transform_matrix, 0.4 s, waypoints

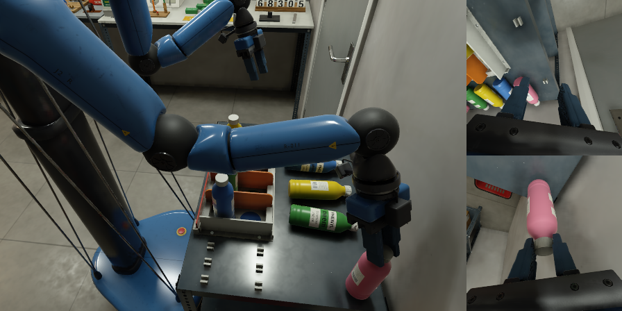R 668 -287 1037, 28 -39 -88, 81 58 0, 28. L 417 302 1051, 32 -18 -93, 47 88 -1, 46. Base. Camera 442 -555 1517, -9 71 -70, 99 12 -2
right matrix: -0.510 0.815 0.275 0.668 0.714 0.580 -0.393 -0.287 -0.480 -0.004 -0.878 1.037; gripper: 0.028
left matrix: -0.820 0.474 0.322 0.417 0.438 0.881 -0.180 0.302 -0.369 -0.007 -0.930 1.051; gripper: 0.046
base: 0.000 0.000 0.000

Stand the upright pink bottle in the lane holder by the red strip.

right matrix: -0.769 0.480 0.423 0.651 0.419 0.878 -0.233 -0.270 -0.483 -0.002 -0.876 1.100; gripper: 0.000
left matrix: -0.819 0.474 0.323 0.417 0.438 0.881 -0.180 0.302 -0.369 -0.006 -0.929 1.051
